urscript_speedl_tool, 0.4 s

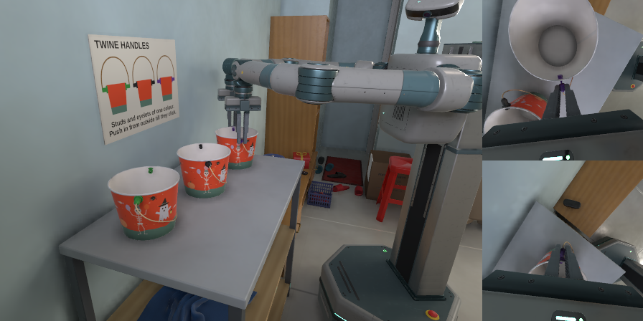R -35 329 1315, 0 100 0, 98 0 17, 12. L 8 328 1087, -1 100 0, 98 1 18, 12. Base. Camera 470, 1 35 94, 100 -2 0

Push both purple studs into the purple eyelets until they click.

speedl(in_tool([0.000, 0.002, 0.006, 0.00, 0.00, 0.00]), a=5) # right
rq_move(255) # right
speedl(in_tool([0.000, -0.001, 0.008, 0.00, 0.00, 0.00]), a=5) # left
rq_move(255) # left
set_base([0.000, 0.000, 0.000])
